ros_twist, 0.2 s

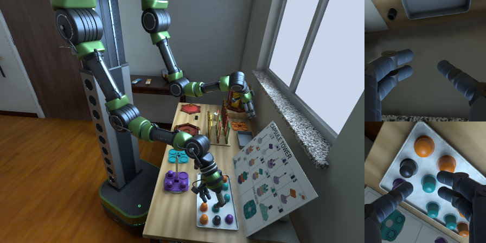R 679 -226 85, 10 0 -99, -94 33 -10, 31, tips 0 -24 145, 12 23 147, -12 23 147. L 667 324 213, 49 9 -86, -17 99 0, 31, tips 0 24 146, 12 -23 147, -12 -23 147. Base. Camera 809 -675 722, -44 73 -53, 85 53 3

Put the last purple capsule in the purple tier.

right_twist: {linear: {x: 0.198, y: 0.037, z: -0.024}, angular: {x: -0.12, y: -0.08, z: 0.30}}
right_gripper: {position: 0.030}
right_thumb: {thumb_x: 0.000, thumb_y: 0.000, thumb_z: 0.000}
right_index: {index_x: 0.000, index_y: 0.000, index_z: 0.000}
right_middle: {middle_x: 0.000, middle_y: 0.000, middle_z: 0.000}
left_twist: {linear: {x: 0.000, y: 0.000, z: 0.000}, angular: {x: 0.00, y: 0.00, z: 0.00}}
left_gripper: {position: 0.031}
left_thumb: {thumb_x: 0.000, thumb_y: 0.000, thumb_z: 0.000}
left_index: {index_x: 0.000, index_y: 0.000, index_z: 0.000}
left_middle: {middle_x: 0.000, middle_y: 0.000, middle_z: 0.000}
cmd_vel: {linear: {x: 0.000, y: 0.000}, angular: {z: 0.00}}
